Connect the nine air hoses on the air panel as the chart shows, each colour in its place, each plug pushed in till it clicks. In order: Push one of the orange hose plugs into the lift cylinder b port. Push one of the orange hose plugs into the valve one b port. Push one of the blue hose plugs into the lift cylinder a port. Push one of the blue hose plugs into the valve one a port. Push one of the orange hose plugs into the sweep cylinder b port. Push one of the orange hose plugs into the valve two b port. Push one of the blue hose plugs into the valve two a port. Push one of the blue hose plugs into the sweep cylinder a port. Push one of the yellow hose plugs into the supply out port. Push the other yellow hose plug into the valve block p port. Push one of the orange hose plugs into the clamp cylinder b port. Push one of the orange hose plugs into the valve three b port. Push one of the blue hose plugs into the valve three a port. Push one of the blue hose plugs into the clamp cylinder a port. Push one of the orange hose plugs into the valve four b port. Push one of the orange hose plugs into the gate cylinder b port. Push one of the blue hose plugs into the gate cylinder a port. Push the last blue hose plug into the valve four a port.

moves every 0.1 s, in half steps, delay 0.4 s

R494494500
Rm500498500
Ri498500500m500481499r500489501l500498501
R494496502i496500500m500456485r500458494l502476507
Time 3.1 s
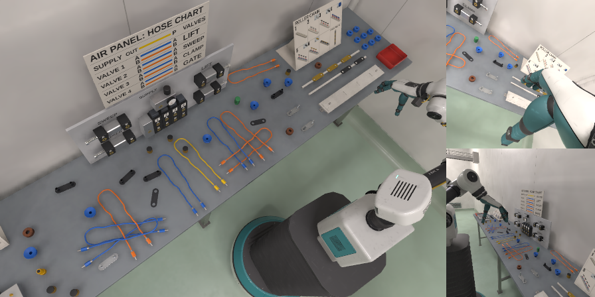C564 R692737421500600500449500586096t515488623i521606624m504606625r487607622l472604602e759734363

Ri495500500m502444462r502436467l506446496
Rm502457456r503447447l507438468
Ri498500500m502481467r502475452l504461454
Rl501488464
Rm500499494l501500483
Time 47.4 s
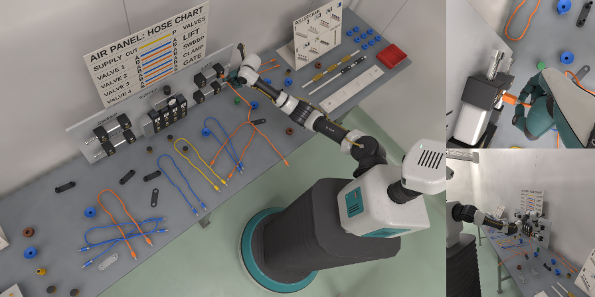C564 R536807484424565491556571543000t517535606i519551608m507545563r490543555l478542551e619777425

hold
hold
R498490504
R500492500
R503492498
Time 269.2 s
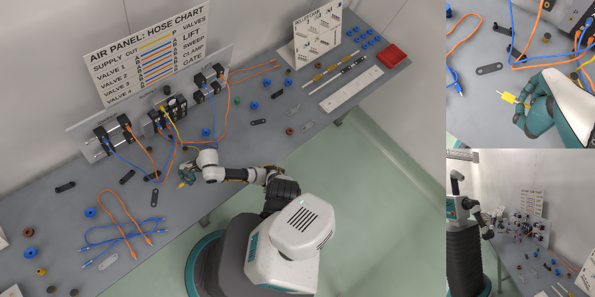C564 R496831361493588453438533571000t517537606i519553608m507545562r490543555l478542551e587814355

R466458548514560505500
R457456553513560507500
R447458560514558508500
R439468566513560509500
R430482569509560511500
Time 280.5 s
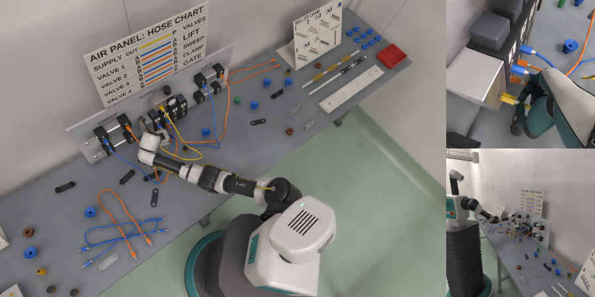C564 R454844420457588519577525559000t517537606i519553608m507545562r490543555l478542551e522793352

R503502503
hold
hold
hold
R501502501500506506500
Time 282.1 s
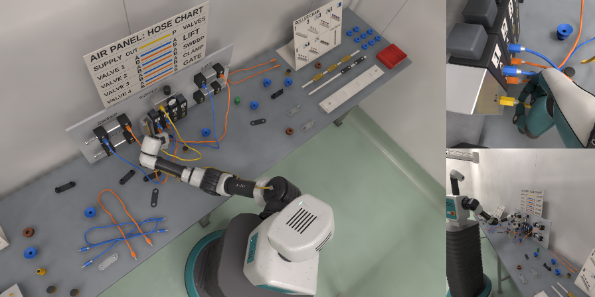C564 R454844420449580532582534546000t517537606i519553608m507545562r490543555l478542551e525797350

hold
hold
hold
R498498511
R502498507
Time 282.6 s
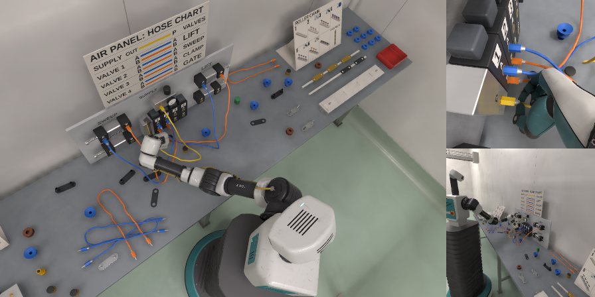C564 R454844420449580532582534546000t517537606i519553607m507545562r490543555l478542551e524795350

R503500506
R503500503
R504500501
hold
hold
hold
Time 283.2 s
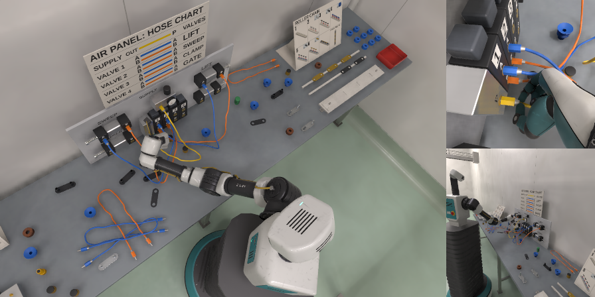C564 R454844420449579532582534546000t517537606i519553608m507545562r490543555l478542551e525797350

R503500500
R501498496
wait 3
R501500499
R500500500
R497500503
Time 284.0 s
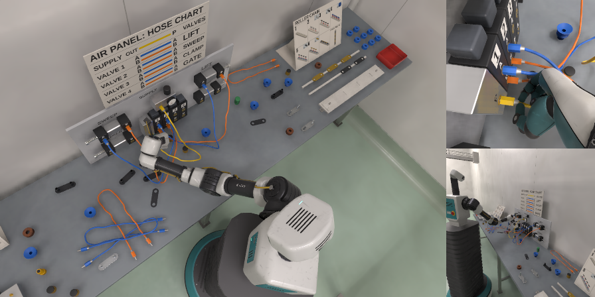C564 R454844420449580532582534546000t517537606i519553608m507545562r490543555l478542551e525797349

R497500506
R496500507
R495500509
R493500510
R492498512
hold
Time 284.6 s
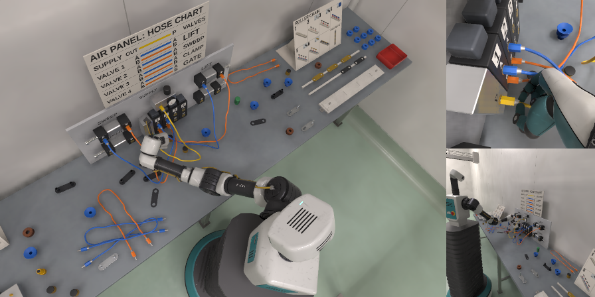C564 R454844420449580532582534546000t517537606i519553608m507545562r490543555l478542551e524796350

R493498510
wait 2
R497498506
R499498501
R500498500
R501500499
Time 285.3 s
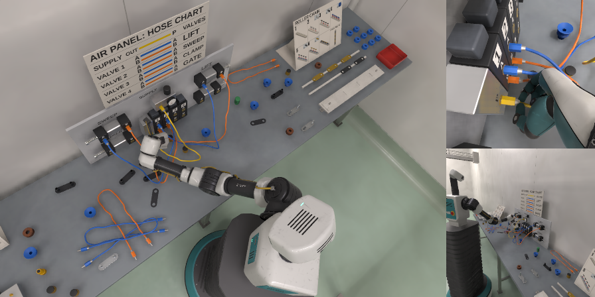C564 R453844420449580532582534546000t517537606i519553607m507545562r490543555l478542551e524795350

R503500497
hold
hold
hold
R499500501
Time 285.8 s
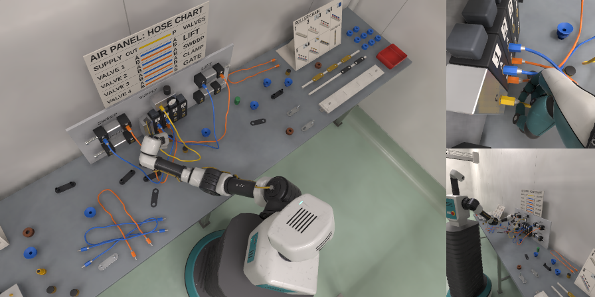C564 R454844420449579532582534546000t517537606i519553608m507545562r490543555l478542551e525797350

R497500503
R495500506
R493500507
R492498509
R492498512
R491498513
R489498515
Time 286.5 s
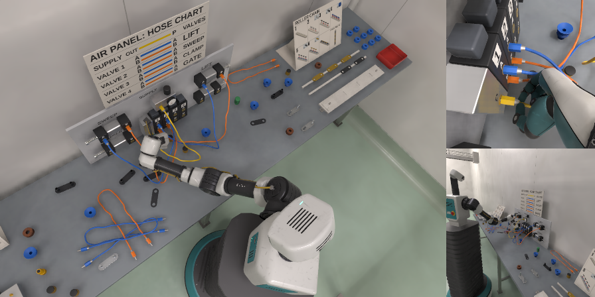C564 R453844420449580532582534546000t517537606i519553607m507545562r490543555l478542551e524796350

hold
R491498513
hold
hold
R495498509
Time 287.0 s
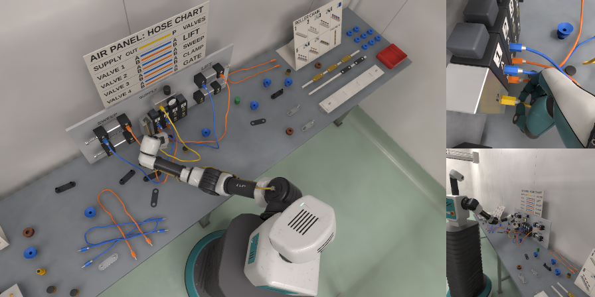C564 R453844420449580532582534546000t517537605i519553607m507545562r490543555l478542551e523794350

R497498503
R500498500
R501498499
R501498499
hold
R501500499
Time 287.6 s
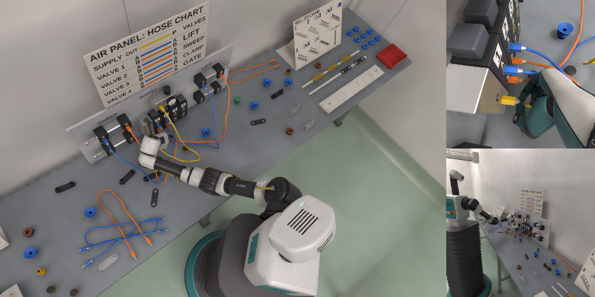C564 R453844420449579532582534546000t517537606i519553607m507545562r490543555l478542551e524796350

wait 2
R499500501t502513493i502488493m500500501r500500501l500500501
Rt501506497i501496497m500500504r500498504l501498502
Rt501499500i500505500m500499509r500498507l501497507
Rt500496501i499508501m500500508r500498508l501498507
Rt500495501i498508501m500500506r500499506l500499506
Ri498507500m499500504r500499503
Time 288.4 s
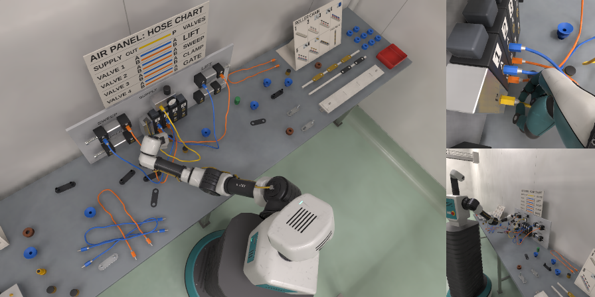C564 R453844420449580532582534546000t517537606i519553607m507545563r490543556l478542551e524796350

R503496500i498505500r500500503l500500502
Ri499503500r500500502
Rt500501500m500500502r500500502
hold
Ri499500500
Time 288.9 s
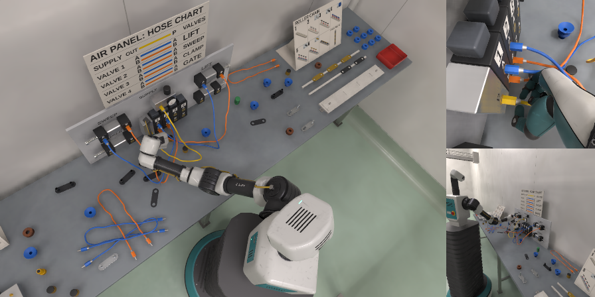C564 R453844420449580532582534546006t517532606i518562607m506544573r490540565l478539559e524796350

Rm500500501
R503496497
R504490496
R504488496i499499500
hold
Ri500499500
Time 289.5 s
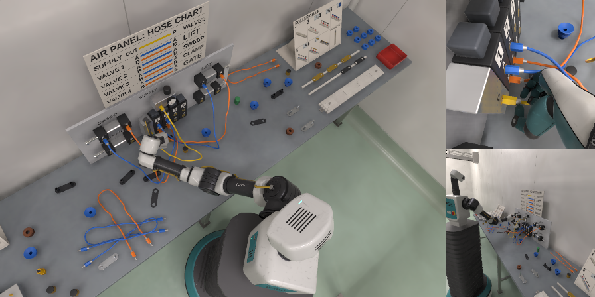C564 R453844420449580532582534546005t517533606i518563608m506543574r490540567l479539560e524796350

hold
Rm500500499r500500499
Rt500504500i500495500
hold
Ri500495500
Rt501497500i501495500
Ri501495500
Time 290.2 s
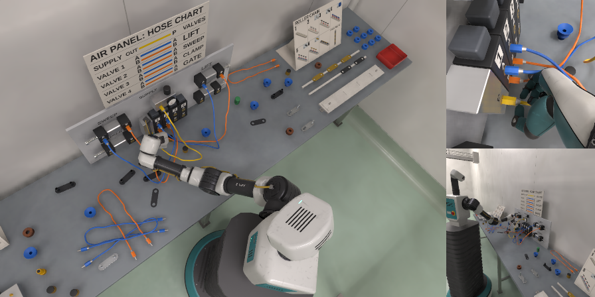C564 R453843420449580532582534546003t517534607i518560608m506543574r490540566l479539560e524796350

Ri501495499
Rt500503498i500498498l500500499
Rt500509496i501493496m500500498r500500498l500500498
Rt501514493i502489493m500500497r500500497l501500497
R501494499m500500497r500500497
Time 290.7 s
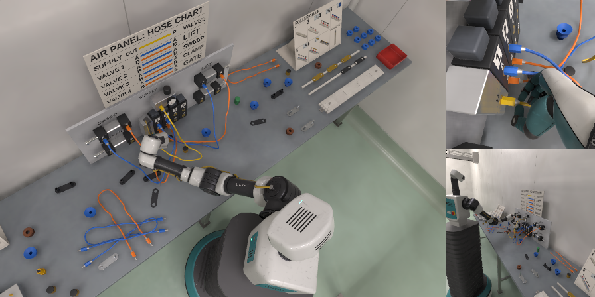C564 R454843420449580532582534546001t518533607i519553608m506543574r490540566l479539560e525796350

Rt502514492i503488492m500500497r500500497l501501497
Rm500500497r500500497
Ri502488492m500500497l500500498
Rm500500497r500500497l500500498
Rt502514492m500500497l500500498
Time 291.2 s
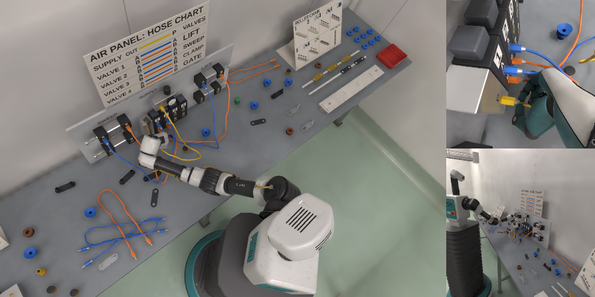C564 R453843420449580532582534546000t518535606i519553608m506543570r490540563l479540557e525796350

Rm500500497r500501497l500501498
Rm500500497l500501498
Rm500501498l500501498
Rm500501498r500501499
hold
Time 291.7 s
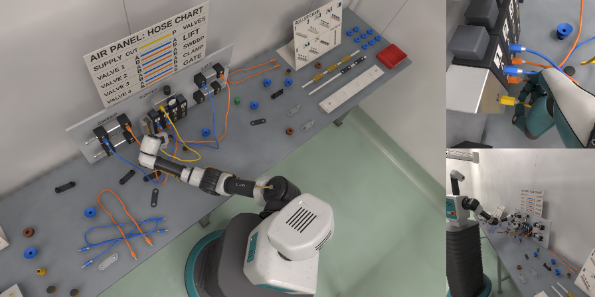C564 R453843420449580532582534546000t518536606i520553608m506543566r490540559l479540553e525796350

R499494504
R496494507m500501500r499501499
R493494510
R492494512
hold
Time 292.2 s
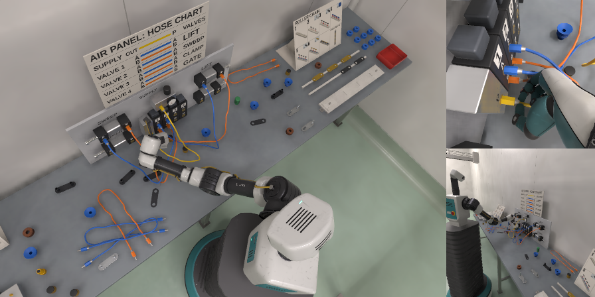C564 R453843420449580532582534546000t517536606i520553608m506544563r490542557l478541552e525796350

R496494507
R500492503
R503492500
R504494496
R505494494
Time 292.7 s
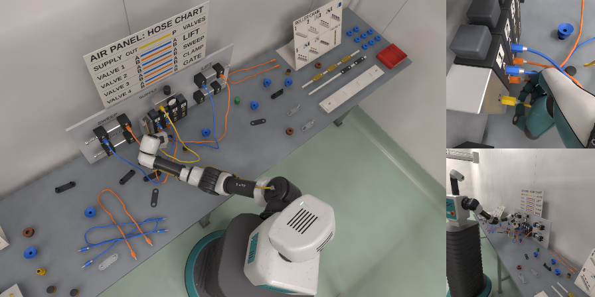C564 R453843420449580532582534546000t517536606i520553607m506545563r490542556l478541551e523795350

hold
hold
Rt502514493r500501499
Rt501510495i501493495m500499502r500500501l500500501
Rt501501500i500503499m500499506r501497503l501499504
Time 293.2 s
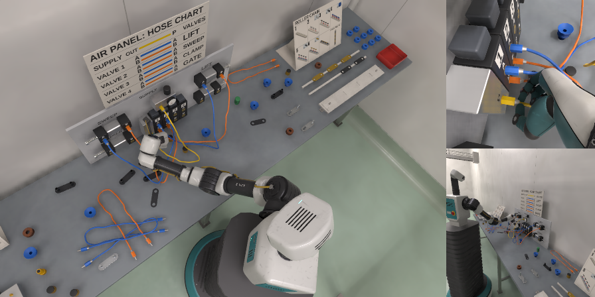C564 R453843420449580532582534546000t517536606i520553607m506545563r490542556l478541551e525796350

Rt500493501i498511500m500497509r500497507l501498507
Rt500491502i498513500m500499509r500499508l500499504
Rt500491502i497513500r500500506l500499503
Rt500497499i498509500r500501504l500500502
Rt500500499i498506500
R506494497r500500502
R511484494
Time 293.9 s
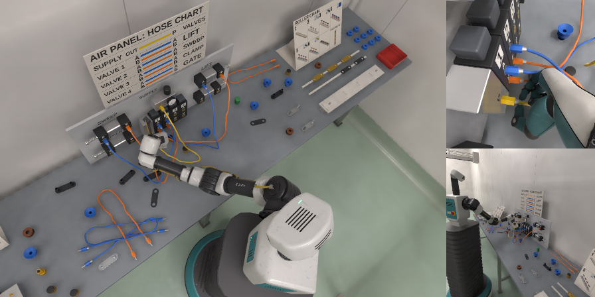C564 R453843420449580532582534546008t517529607i518563607m506543573r490540563l478540557e525796350

R519470491i499501501r500500501
R533460479i499500501
R545456463r500500499
R559462440i499499500
R565470421i500499500
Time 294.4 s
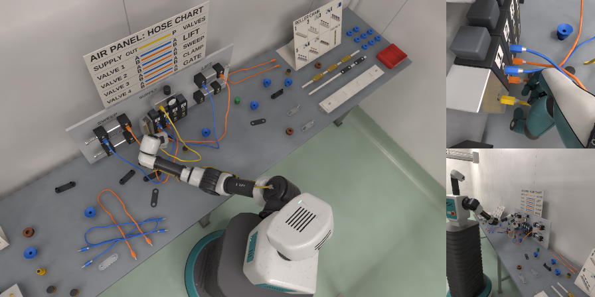C564 R454842420449580532582534546013t517528607i517569607m506543574r490540567l478540559e526798349

R570476407i500497500
R574478399
R577478399
R578478401
R579480429501490493500
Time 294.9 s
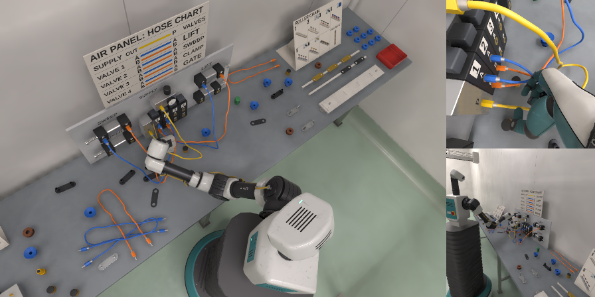C564 R466834408448579532582534546012t517528607i517568608m506543574r490540566l478540559e539809343

R579486464505480486500
R574492500509474478500
R567494516511476480500
R543494515508484486500
R520496505
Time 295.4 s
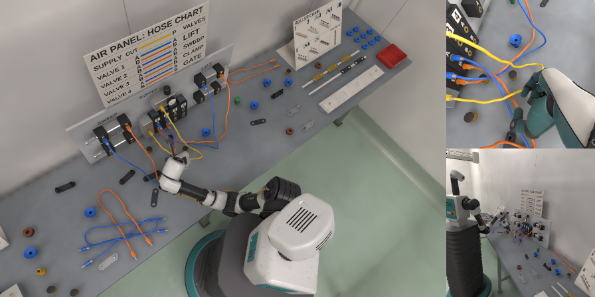C564 R484829388449580531581532549011t517528607i517566608m506543574r490540566l478540559e554818330

hold
hold
hold
hold
hold
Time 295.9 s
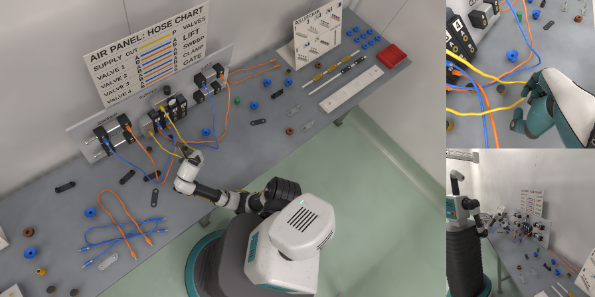C564 R495829390454584529576520562011t517528607i517566608m506543574r490540566l478540559e563820332

R500498500
R501498499
hold
hold
hold
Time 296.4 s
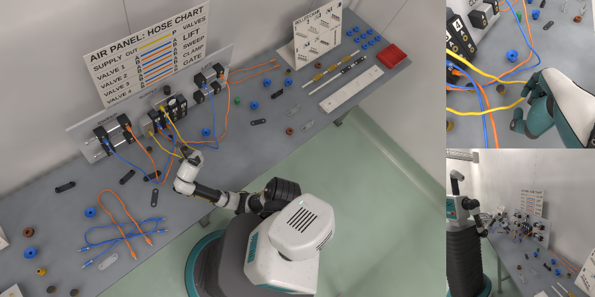C564 R495829390454584529576520562011t517528607i517566608m506543574r490540566l478540559e563820333

hold
B498498501
B495496502
B492494504
B490492505
B487489505
B484487506
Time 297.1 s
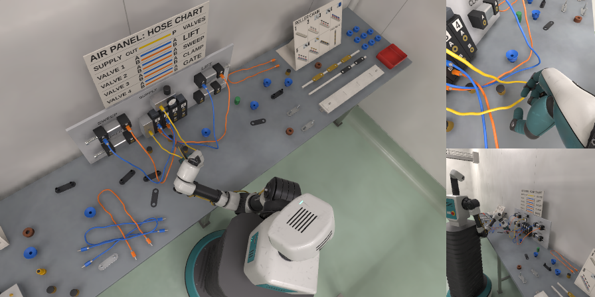C564 R496829390454584529576520562011t517528607i517566608m506543574r490540566l478540559e564820333

B481485508
B479483509
B477482509
B475480510
B472478512
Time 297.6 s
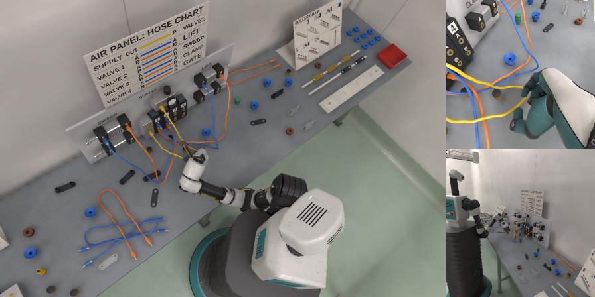C564 R502829393454584528575520563011t517528607i517566608m506543574r490540566l478540559e571820337

B470476513
B469474513
B467473513
B465471514
B464471515
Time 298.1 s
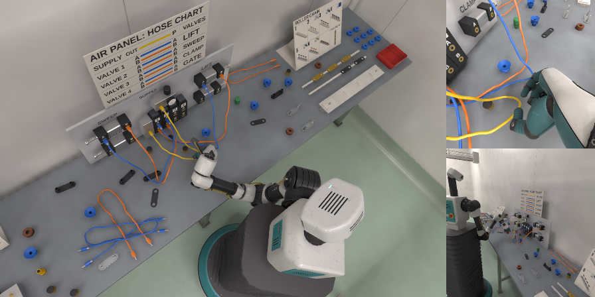C564 R512829398453584526572520566011t517528607i517566608m506543574r490540566l478540559e584820345

B462469516
B461468516
B460467517
B460467517
B459466517
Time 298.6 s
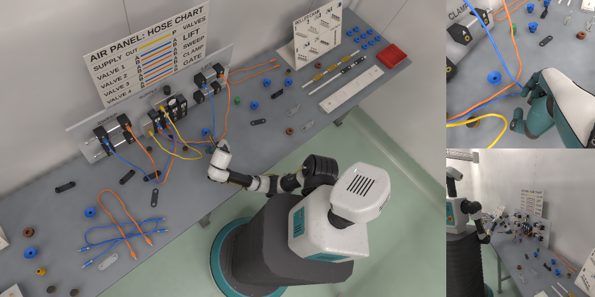C564 R527829406451584524569520570011t517528607i517566608m506543574r490540566l478540559e601820357

B459466517
B458466518
B458466518
B458465518
B459466517
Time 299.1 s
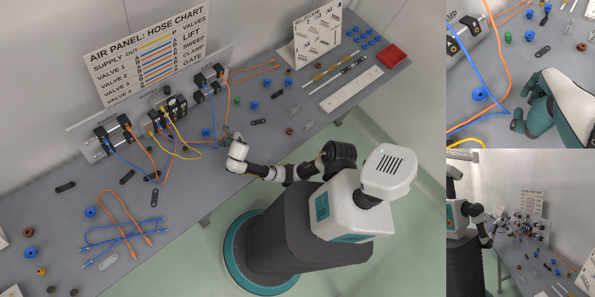C564 R545829417450584520564520574011t517528607i517566608m506543574r490540566l478540559e620820372

B459467517
B459467517
B460467516
B461468516
B463469516
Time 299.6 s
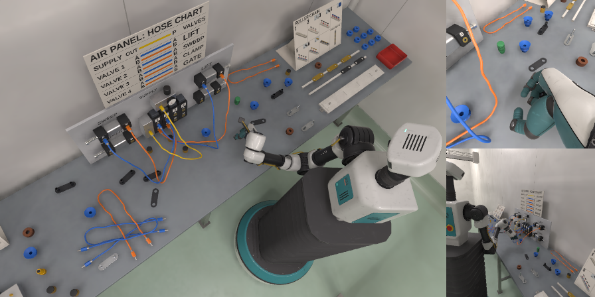C564 R559829427449584517559520578011t517528607i517566608m506543574r490540566l478540559e639820388

B464471515
B466472514
B467473514
B469475513
B471477512
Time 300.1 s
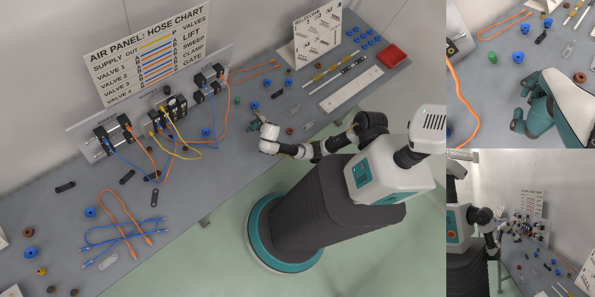C564 R575829440448584514554520581011t517528607i517566608m506543574r490540566l478540559e655820404

B472478511
B475480510
B477481509
B480483509
B482486508
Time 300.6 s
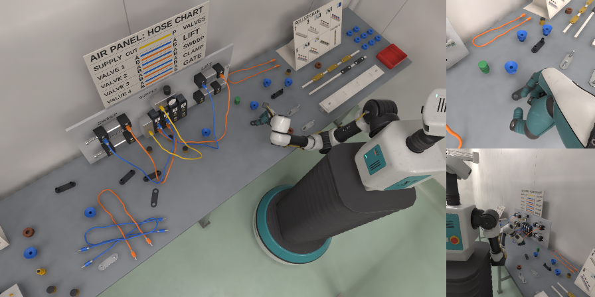C564 R584829448447584512551520584011t517528607i517566608m506543574r490540566l478540559e667820417

B485488506
B488490505
B490492504
B493495503
B496497502
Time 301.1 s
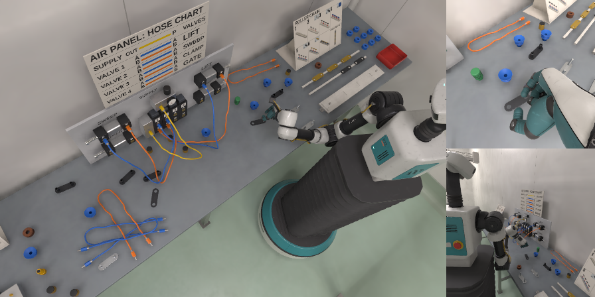C564 R591829455447584510548520585011t517528607i517566608m506543574r490540566l478540559e675820425

hold
hold
R496498502
R490502520505494497500
R479508545511488495500
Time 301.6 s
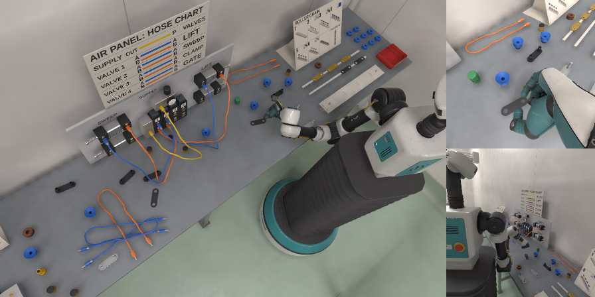C564 R593829456447584510548520586011t517528607i517566608m506543574r490540566l478540559e677820428

R470514572515482491500
R461516587516480488500
R454518599518476487500
R451520607518474487500
R449522612517472485500
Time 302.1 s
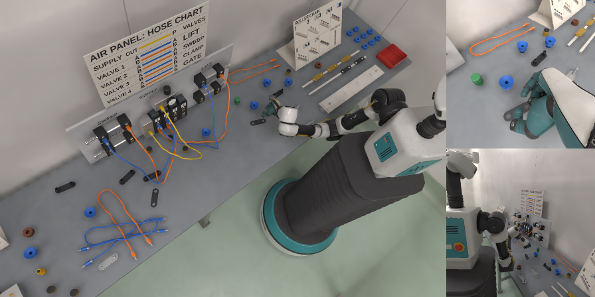C564 R589831464449585511542514590011t517528607i517566608m506543574r490540566l478540559e676819436

R450522614516472486500
R449522617516470486500
R453524615514468487500
R457526615511468486500
R460530612510468489500
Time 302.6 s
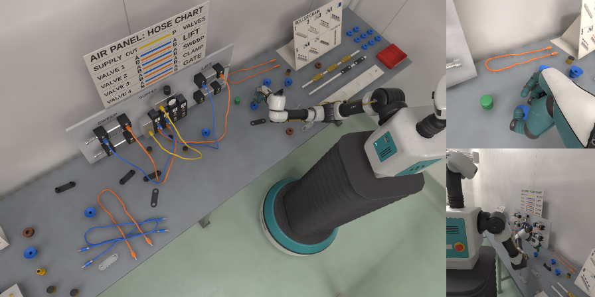C564 R577837490457589513523497597011t517528607i517566608m506543574r490540566l478540559e671811457

R465530605508466489500
R471530589507468492500
R479526567506470493500
R487524548506474495500
R494514525
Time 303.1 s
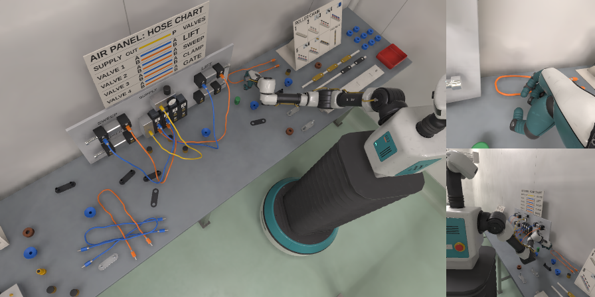C564 R567845517464593510496487599011t517528607i517566608m506543574r490540566l478540559e665802468

hold
hold
R503496496500498500500
R501498497
hold
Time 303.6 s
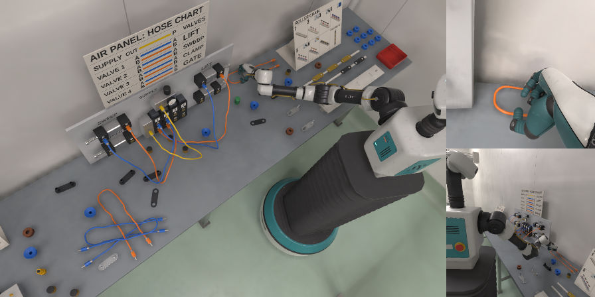C564 R563850529466594508479484596011t517528607i517566608m506543574r490540566l478540559e660799470

hold
hold
hold
hold
R503494496
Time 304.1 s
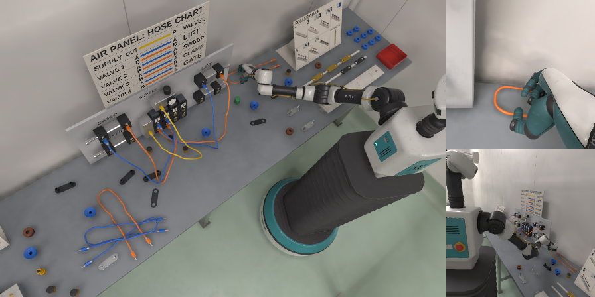C564 R563850528466594507478484596011t517528607i517566608m506543574r490540566l478540559e660799470

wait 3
R496510497498492496500
R489526496497482493500
R483540497493474490500
R482540495493474490500
R489538494495482494500
R495534494496490497500
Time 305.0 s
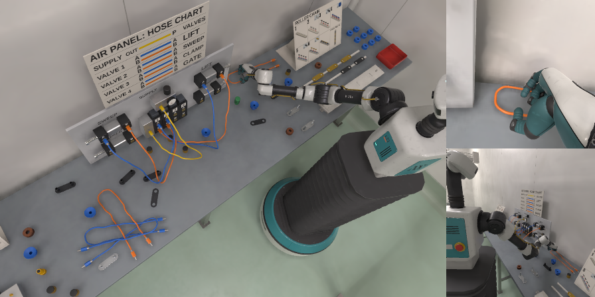C564 R563852528468595505473486595011t517528607i517566608m506543574r490540566l478540559e658798469

R501528497
R501518497
R503508496
Ri500500499
R505504497
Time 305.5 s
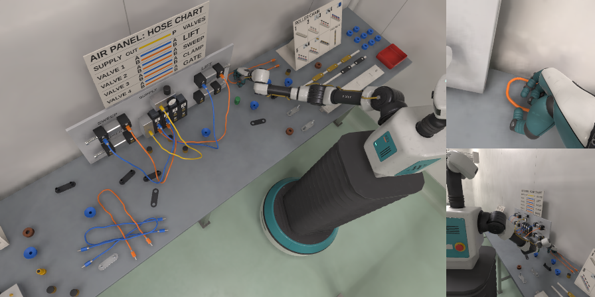C564 R560862527473596496460492591011t517528607i517566608m506543574r490540566l478540559e649795464

hold
Rt500498502
Rt500503501i500495500
Rt500504501
Ri501495500
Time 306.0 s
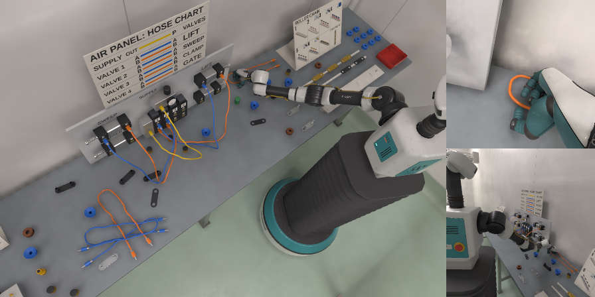C564 R560863527472596496459492591010t517529605i517566607m506543574r490540566l478540559e646794463

Ri501495500
Ri501495500
Rt499497501i500495500
Rt499496501i500495500
Ri500495500
Ri501495500
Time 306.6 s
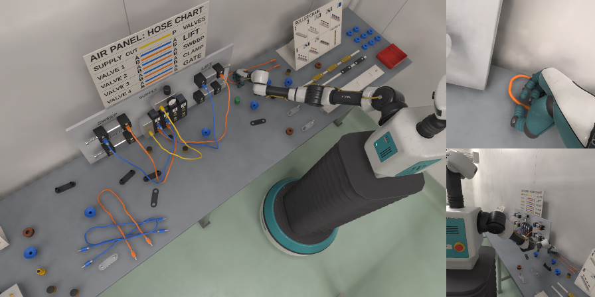C564 R559863527472596496459492591002t518533605i519559608m506543574r490540566l478540559e646794463

Rt500502501i501498498
Rt500508499i501494495m500500497r500500497l500500498
Rt501513496i502490492
Rt501512496i502490494m500500497r500500497l501500497
Rt501511495i502489494m500500497r500500497
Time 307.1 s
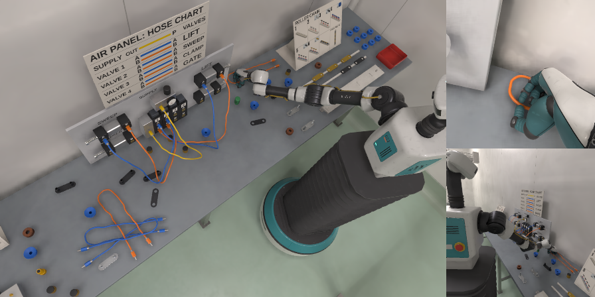C564 R559863528472596496459492591000t518532604i519552608m506543574r490540566l478540559e646794463

Rt501511495m500500497r500500497l501501498
Rt501512495i502488493m500500497r500500497l500501498
Rm500500497r500500497l500500498
Ri502488492m500500497l500500498
Rt501513494i502487492m500500497r500501497l500501498
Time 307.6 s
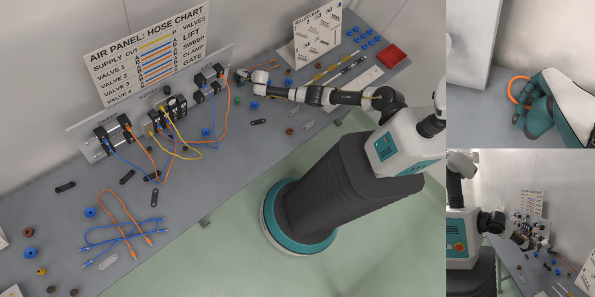C564 R560863527472596497459491591000t518536605i520551607m507543569r490540562l479540556e647794463

Rm500500497l500501498
Rm500501498l500501498
Rm500501498r500501499
R505496497
R505486497m500501499r499501499
